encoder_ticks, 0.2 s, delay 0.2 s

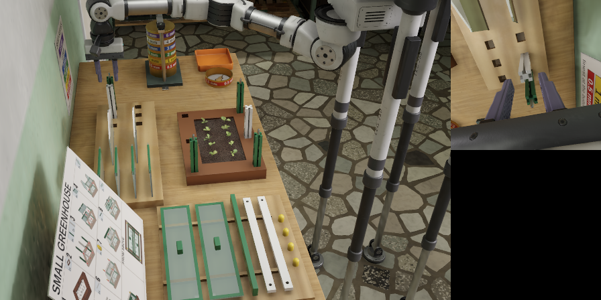R joints 43 97 -89 53 95 -95 -79, 887 -183 176, 1 -1 -100, 100 -1 1, 38. Torso joints 640. Base. Camera 779 1312 1013, -14 -78 -61, -99 17 1
2532,3152,1036,2654,3125,969,1154,38,640,0,0,2048

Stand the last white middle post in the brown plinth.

2540,3106,1028,2672,3094,1003,1163,38,639,0,0,2048
